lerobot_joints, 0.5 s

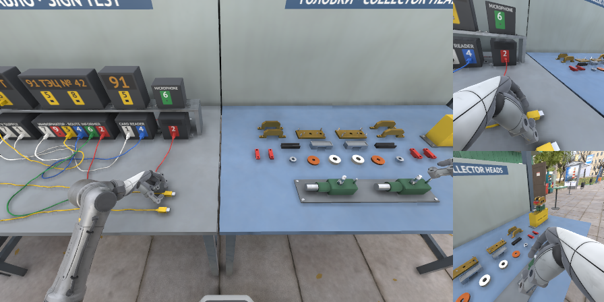R joints -33 65 28 138 32 -67 109, 448 -560 1045, 58 27 -77, 42 -91 0, 15, tips 16 29 122, 18 73 124, 7 47 80, -11 43 71. L joints -3 22 0 126 50 -74 27, 501 224 840, -5 -64 -77, -100 7 0, 15, tips 16 -29 123, 18 -72 124, 7 -47 80, -11 -43 71. Torso joints 735. Base. Head 0 46. Camera 133 -2 1435, 69 0 -72, 0 -100 0
{"right_j1.pos": -33.0, "right_j2.pos": 65.2, "right_j3.pos": 27.6, "right_j4.pos": 138.1, "right_j5.pos": 32.4, "right_j6.pos": -66.5, "right_j7.pos": 109.1, "right_grip.pos": 15, "right_thumb_x.pos": 16.1, "right_thumb_y.pos": 28.7, "right_thumb_z.pos": 122.4, "right_index_x.pos": 17.7, "right_index_y.pos": 72.8, "right_index_z.pos": 123.6, "right_middle_x.pos": 7.1, "right_middle_y.pos": 47.1, "right_middle_z.pos": 79.6, "right_ring_x.pos": -10.8, "right_ring_y.pos": 43.1, "right_ring_z.pos": 70.8, "left_j1.pos": -2.8, "left_j2.pos": 21.5, "left_j3.pos": 0.1, "left_j4.pos": 126.2, "left_j5.pos": 50.4, "left_j6.pos": -74.4, "left_j7.pos": 27.0, "left_grip.pos": 14, "left_thumb_x.pos": 16.1, "left_thumb_y.pos": -28.7, "left_thumb_z.pos": 122.5, "left_index_x.pos": 17.6, "left_index_y.pos": -72.5, "left_index_z.pos": 123.5, "left_middle_x.pos": 7.1, "left_middle_y.pos": -46.8, "left_middle_z.pos": 80.3, "left_ring_x.pos": -10.8, "left_ring_y.pos": -43.3, "left_ring_z.pos": 71.4, "t1.pos": 735.1, "forward.pos": 0.0, "left.pos": 0.0, "turn_left.pos": 0.0, "pan.pos": -0.1, "tilt.pos": 45.9}

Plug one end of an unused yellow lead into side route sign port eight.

{"right_j1.pos": -32.8, "right_j2.pos": 65.3, "right_j3.pos": 27.3, "right_j4.pos": 138.0, "right_j5.pos": 32.3, "right_j6.pos": -66.6, "right_j7.pos": 109.2, "right_grip.pos": 14, "right_thumb_x.pos": 15.7, "right_thumb_y.pos": 28.7, "right_thumb_z.pos": 122.2, "right_index_x.pos": 17.6, "right_index_y.pos": 72.9, "right_index_z.pos": 123.6, "right_middle_x.pos": 7.1, "right_middle_y.pos": 47.1, "right_middle_z.pos": 79.4, "right_ring_x.pos": -10.8, "right_ring_y.pos": 43.6, "right_ring_z.pos": 70.5, "left_j1.pos": -3.5, "left_j2.pos": 20.2, "left_j3.pos": -1.5, "left_j4.pos": 124.3, "left_j5.pos": 48.8, "left_j6.pos": -72.2, "left_j7.pos": 25.3, "left_grip.pos": 13, "left_thumb_x.pos": 16.2, "left_thumb_y.pos": -30.4, "left_thumb_z.pos": 122.1, "left_index_x.pos": 17.5, "left_index_y.pos": -70.9, "left_index_z.pos": 123.4, "left_middle_x.pos": 7.1, "left_middle_y.pos": -46.9, "left_middle_z.pos": 80.1, "left_ring_x.pos": -10.8, "left_ring_y.pos": -43.5, "left_ring_z.pos": 71.3, "t1.pos": 735.0, "forward.pos": 0.0, "left.pos": 0.1, "turn_left.pos": 0.0, "pan.pos": -0.1, "tilt.pos": 45.9}
